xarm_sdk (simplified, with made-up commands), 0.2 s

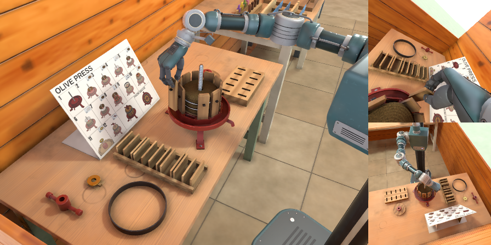R 604 233 235, 0 0 -100, 7 100 0, 6, tips 15 35 125, 24 56 125, 6 57 125, -10 43 56, -22 42 51. Base. Camera -67 821 838, 54 -52 -67, -69 -73 1
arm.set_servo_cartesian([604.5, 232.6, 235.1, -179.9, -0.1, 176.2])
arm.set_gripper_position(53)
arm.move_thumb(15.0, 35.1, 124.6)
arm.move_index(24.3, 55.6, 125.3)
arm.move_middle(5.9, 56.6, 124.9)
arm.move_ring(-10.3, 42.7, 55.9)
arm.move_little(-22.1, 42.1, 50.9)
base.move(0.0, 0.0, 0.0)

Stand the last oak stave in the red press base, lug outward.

arm.set_servo_cartesian([574.7, 234.6, 233.6, -179.9, -0.1, 185.2])
arm.set_gripper_position(0)
arm.move_thumb(17.0, 50.3, 119.5)
arm.move_index(22.0, 46.0, 121.4)
arm.move_middle(5.9, 49.9, 121.6)
arm.move_ring(-10.6, 42.2, 55.8)
arm.move_little(-21.7, 42.1, 50.8)
base.move(0.0, -0.1, 0.0)
